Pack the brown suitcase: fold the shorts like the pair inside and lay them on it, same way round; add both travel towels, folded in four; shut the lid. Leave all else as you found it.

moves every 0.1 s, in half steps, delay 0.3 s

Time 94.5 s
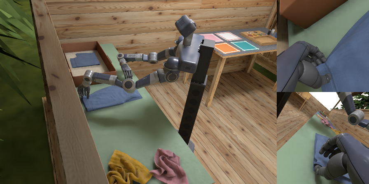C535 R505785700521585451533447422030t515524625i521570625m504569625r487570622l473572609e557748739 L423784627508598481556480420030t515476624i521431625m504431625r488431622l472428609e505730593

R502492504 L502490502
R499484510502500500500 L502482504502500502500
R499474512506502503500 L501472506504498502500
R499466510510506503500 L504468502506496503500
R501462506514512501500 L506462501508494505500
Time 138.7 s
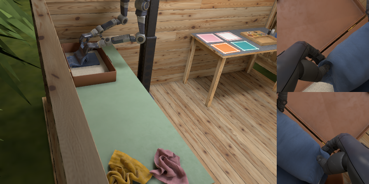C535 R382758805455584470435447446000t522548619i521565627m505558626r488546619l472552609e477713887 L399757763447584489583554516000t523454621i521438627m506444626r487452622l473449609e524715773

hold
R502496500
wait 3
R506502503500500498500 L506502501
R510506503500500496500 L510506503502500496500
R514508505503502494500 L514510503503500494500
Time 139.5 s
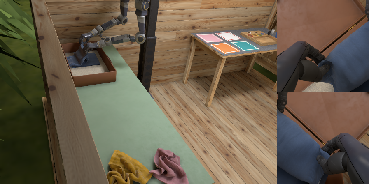C535 R382757805455584470435447446000t522548619i521565627m505558626r488546619l472552609e477713887 L399757763447584489583554516000t523454621i521438627m506444626r487452622l473449609e524715773

R515512508503502492500 L516512506503500492500
R517514508503500492500 L518514506503500492500
R517516510503500492500 L518514506505500492500
R517516508503500492500e490496517 L518514506505500492500
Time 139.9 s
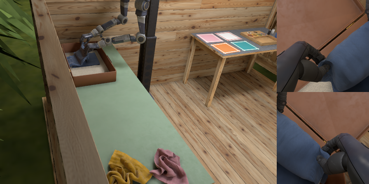C535 R384759806458586471433450446000t522548619i521565627m505558626r488546619l472552609e477713888 L401759763450586490584551517000t523454621i521438627m506444626r487452622l473449609e525715774

R517514508503500492500e488496517 L518514506503500490500
R517514508505502490500t499530481 L518516506503500490500
R517514508505502490500 L516514506505500492500
R517514508505500490500 L518514506505500490500
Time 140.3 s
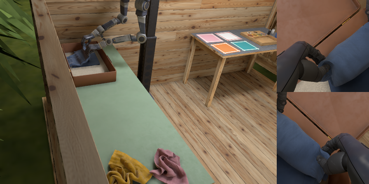C535 R388763808464589473430455444000t522548619i521565627m505558626r488546619l472552609e476712892 L405763765457590493588544518000t523455621i521438627m506444626r487452622l473449609e527715776

R517514508503500490500 L518514506505500490500
R517514508503500490500 L518514506503500490500t499465477
R517514508505500488500 L518514506503500488500
R517514508505500488500 L518514506505500488500
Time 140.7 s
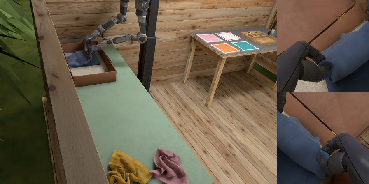C535 R391767809470592476427462444000t522548620i521565627m505558626r488546619l472552609e475711894 L408767766462592496591538519000t523455621i521438627m506444626r487452622l473449609e527715777

R518514506505500490500 L518514506505500490500
R517514508505500490500 L517514508505500488500
R517514508505500488500 L517514508505500488500
R516514506505500488500 L516514506505500488500
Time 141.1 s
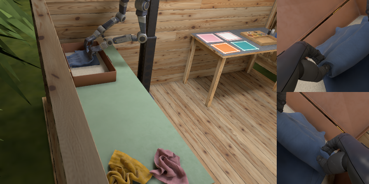C535 R394770811478595479424470443000t522548620i521565627m505558626r488546619l472552609e472710897 L411770768470595499593530520000t523455621i521438627m506444626r487452622l473449609e528714778

R515514508505500488500 L518514506505500488500l500501500
R517514508505500488500 L516514506503500488500
R516514506505500488500 L516516506505500488500
R516516506505500488500 L518516506505500488500
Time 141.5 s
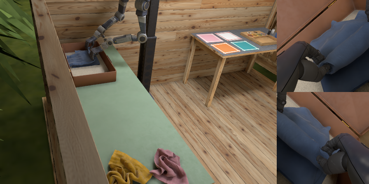C535 R398774812486598483422479441000t522548620i520564627m505558626r488546619l472552609e468709899 L415774769478598503596521521000t523455622i521438627m506444626r487452622l473449609e528714778

R516516506505502488500 L518516504505498488500
R514512505505502490500 L514512503503498490500
R510508505503500494500 L510508503503500492500
hold
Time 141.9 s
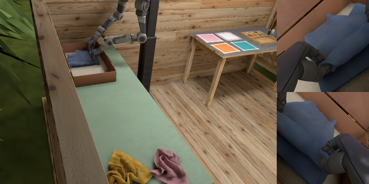C535 R401778813495599486420488441000t522547620i520564627m505558626r488546619l472552609e464707900 L419777771487599506597512522000t523455622i521438627m506444626r487452622l473450609e527715777

hold
hold
hold
R504502502502500498500 L504502500
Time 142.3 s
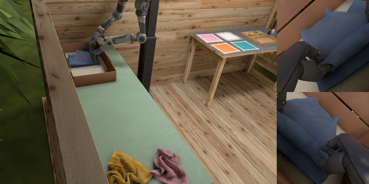C535 R403779814499599488420492441000t522547620i520564627m505558626r488546619l472552609e463706901 L420779771491599508597507522000t523455622i521438627m506444626r487452622l473450609e527715776

R508504501 L508504499500500498500
R510504501502500496500 L510504499500500496500m499515492
R510506501 L512504501500500496500
R510506501502500496500 L512506501500500496500
R512506503502500496500 L512508499502500496500
R512506501502500496500 L512508499502498496500
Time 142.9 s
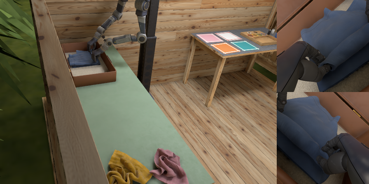C535 R404780814500599489420494440000t522547620i520564627m505558626r488546619l472552609e462706901 L421780771492599508597506522000t523455622i521438627m507444626r487451622l473450609e527715777

R512508501502502496500 L514508499500498496500
R510508503502502496500 L512508501500500496500
R508506503502500496500 L510506501
L508506501500500496500
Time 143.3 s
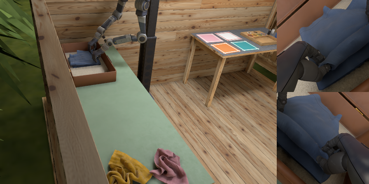C535 R406781814503599490420496440000t522547620i520564627m505558626r488546619l472552609e462706901 L422781772494599509597504522000t524455622i521438627m508444626r487451622l473450609e527714777

hold
hold
R502498500500500500500 L502498500500500500500
hold
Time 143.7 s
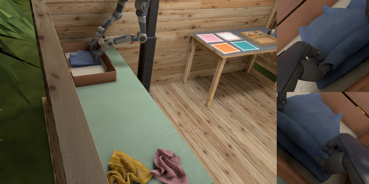C535 R407781814504599490420498440000t523547620i520564627m505558626r488546619l472552609e461706900 L423781772495599510597503522000t524455622i521438627m508444626r487451622l473450609e528714778

L504502500
hold
hold
R502498500500500500500 L502498500500500500500
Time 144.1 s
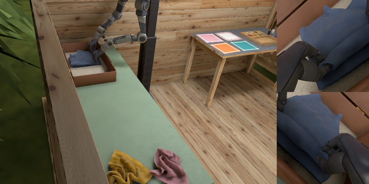C535 R406781814504599490420497440000t523547620i520564627m505558626r488546619l472552609e461706901 L423781772495599510597503522000t524455622i521438627m508444626r487452622l473450609e528715778

hold
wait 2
Rt499530482i499469487m500486493r500500501l500501500 Lt498466479i498530487m497514493r501500500l499499500
Rt496514492i500481492m499495496r499509502l499508501 Lt495482491i499518493m497505496r500491501l498491501
Rt493488502i500500498m499509499r499519503l499518501 Lt493510501i500498497m498489499r499479502l498482501
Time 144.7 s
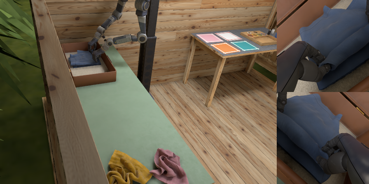C535 R406780814504599490420497440000t523547620i520564627m505558626r488546619l472552609e461706901 L423780772495599510597503522000t524455622i521438627m508444626r487452622l473450609e528715778

Rt492473504i500511499m499514499r499523502l500521500 Lt492526503i500486499m501486499r500478500l500476500
Rt492471504i500513499m500516500r501516500l501513500 Lt492528502i500485498m500482499r501485499
Rt496477502i500512500r501511500l501509499 Lt495522500i500487499m500487500r501491498l501490499
Rt499493500i500504500r500507500 Lt499507500i500496500m500493501r500495499l501495499
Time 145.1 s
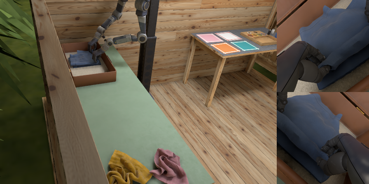C535 R406780814504599490420497440008t520541621i521564626m504563625r487559622l471565610e461706901 L423781772495599510597503522007t520460622i521437626m504439625r487437624l471437611e528714778

Rt501500500 Lt500500501i500500501m500499501
Rt501503500i500499500 Lt501497501l501499500
Ri500499500r500501500
hold
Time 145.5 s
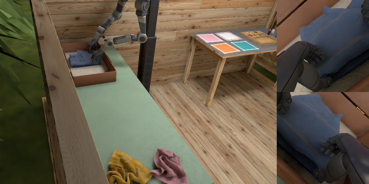C535 R406781814504599490420498440045t514516624i521577625m504576625r488574622l472577609e461706901 L423781772495599510597503522046t514484624i521423625m504424625r487425622l472423609e528715778

Rm499501500 L502500500
R502500500
hold
Rm500499500
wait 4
Rm501500500
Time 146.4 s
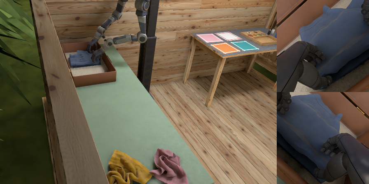C535 R406781814504599490420497440042t515518624i521575626m504576625r487576622l472578609e461706901 L423781772495599510597503522042t515482625i521424626m504425625r487425622l473422609e528714778

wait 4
L500500500500500498500
R502500500502500500500
hold
Rm499500500
Lm500499500
R502500500
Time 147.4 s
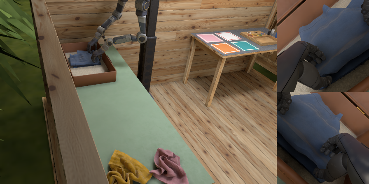C535 R406781814504599491420498440042t515518624i521575626m504576625r487576622l472578609e461706901 L423781772496599510597502522042t515482625i521424626m504425625r487425622l473422609e527715777

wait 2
Rm500499500
R502498500t500496500i500504500m500504500r500504500l500504500 L502498500t500504500i500497500m500495500r500496500l500496500
R506492501 L508494501m500494500
R508482503m501505500 L512484501m499494500
R508466503 L510466501m500499500
R508452503498500500500m500501500 L508450501498502500500m500501500
